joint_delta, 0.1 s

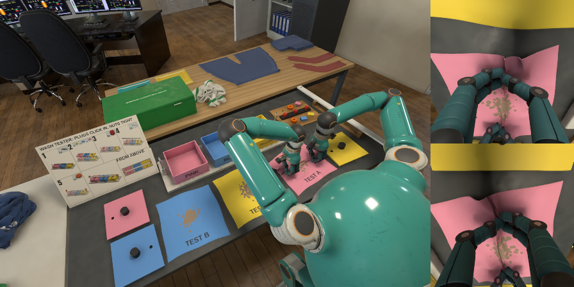R joints 113 73 -71 136 99 -87 -91, 368 -153 15, -1 0 -100, -100 1 1, 0, tips 0 -5 142, 12 5 144, -12 6 144. L joints 147 44 -103 120 -70 63 98, 368 0 16, 0 0 -100, 100 0 0, 0, tips 0 6 143, 12 -6 145, -12 -7 145. Torso joints 336. Base. Camera -79 500 850, 66 -24 -71, -42 -90 -9

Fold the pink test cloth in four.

R500500500500499500500500t500527481i500479487m500477487 L499500499500499500500500t500470479i500524486m500525486
